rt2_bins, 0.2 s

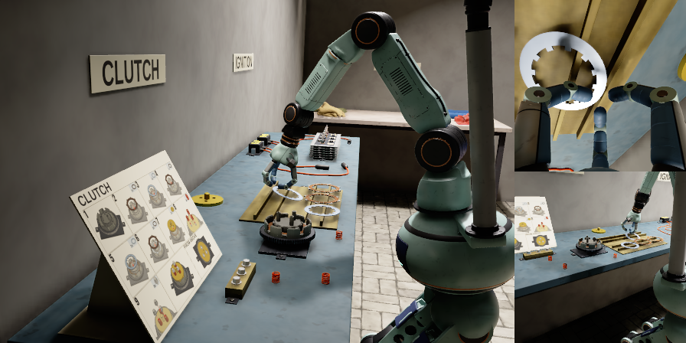R 445 -186 35, 28 -3 -96, 94 -19 28, 24, tips 0 -20 132, 17 10 133, -18 10 132. Base. Camera 290 1419 476, 13 -96 -24, -99 -14 3

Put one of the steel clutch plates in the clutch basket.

0 130 128 122 128 128 128 212 128 128 128 128 128 128 128 128 128 128 128 128
